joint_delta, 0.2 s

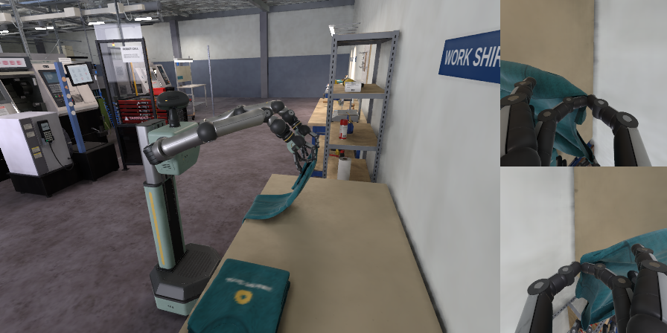R joints 114 10 -105 41 -59 5 -62, 869 -119 374, 70 11 -71, -70 -10 -71, 0, tips 0 -12 143, 23 78 145, 0 3 141, -23 78 145. L joints 114 7 -110 38 -55 11 -61, 873 101 369, 69 -15 -71, 70 -14 70, 0, tips 0 12 144, 23 -78 145, 0 -1 141, -23 -86 142. Torso joints 681. Base. Camera 939 -1365 822, -28 89 -36, 96 28 -3

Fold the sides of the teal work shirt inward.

R497470488440504523481500t500526485i500500500m500469479 L493462481425502533482500t500472483i500500499m500530479
